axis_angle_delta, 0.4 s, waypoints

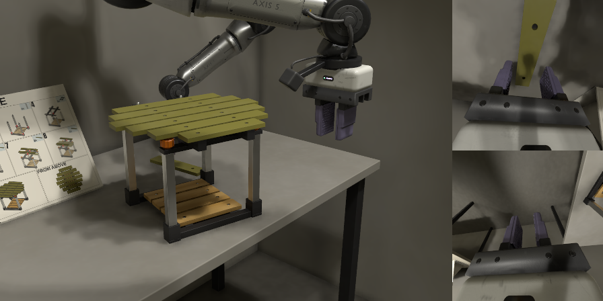R 531 11 1060, 1 0 -100, -95 -30 -1, 24. L -179 43 804, 0 0 -100, 39 -92 0, 52. Base. Camera 1137 -535 1317, -82 46 -35, 50 87 -1

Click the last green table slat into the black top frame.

left position: -0.2 -0.1 -5.0; rotation: -0.63 -0.13 -0.77 0.7
base: 0.0 0.0 0.0
